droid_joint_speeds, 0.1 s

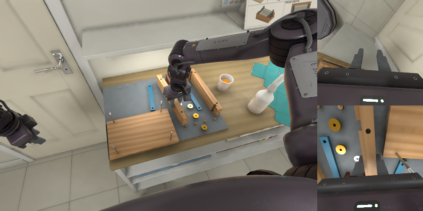R joints 98 34 -125 84 -61 10 134, 532 -221 66, -1 0 -100, -13 99 0, 26. L joints 105 69 -113 111 -71 -5 70, 470 328 151, 18 0 -98, 85 50 15, 32. Torso joints 821. Base. Head -16 54. Camera 129 -20 663, 56 -16 -81, -28 -96 0

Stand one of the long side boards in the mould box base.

[0.15, 0.07, 0.08, 0.10, -0.17, 0.06, 0.00, 1.00, 0.00, -0.01, 0.00, -0.01, 0.00, 0.00, 0.00, 0.71, -0.001, 0.000, 0.000, 0.00, 0.00, 0.00]
